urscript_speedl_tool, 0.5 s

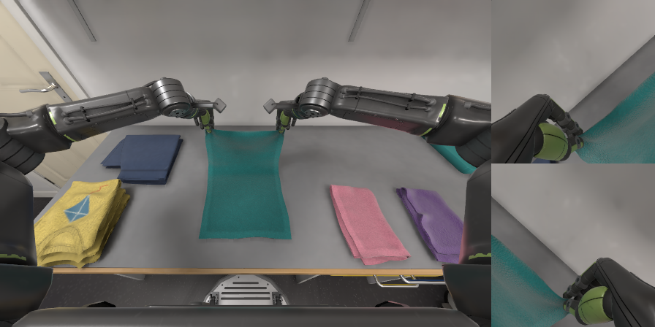R 124 354 476, -3 99 16, -15 -16 98, 0, tips 15 39 125, 22 51 126, 3 49 125, -12 47 122, -28 49 109. L -127 352 477, 3 99 16, -15 16 -98, 0, tips 15 -38 125, 21 -52 126, 7 -53 126, -13 -47 122, -28 -49 109. Base. Head 0 49. Camera 1355, 0 75 66, 100 0 0

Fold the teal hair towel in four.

speedl(in_tool([0.000, 0.000, 0.000, 0.00, 0.00, 0.00]), a=5) # right
rq_move(255) # right
set_thumb([0.000, 0.000, 0.000]) # right
set_index([0.000, 0.000, 0.000]) # right
set_middle([0.000, 0.000, 0.000]) # right
set_ring([0.000, 0.000, 0.000]) # right
set_little([0.000, 0.000, 0.000]) # right
speedl(in_tool([0.000, 0.000, -0.003, 0.00, 0.00, 0.00]), a=5) # left
rq_move(255) # left
set_thumb([0.000, 0.000, 0.000]) # left
set_index([0.000, 0.000, 0.000]) # left
set_middle([0.000, 0.000, 0.000]) # left
set_ring([0.000, 0.000, 0.000]) # left
set_little([0.000, 0.000, 0.000]) # left
set_base([0.000, 0.000, 0.000])
set_head([0.00, 0.00])
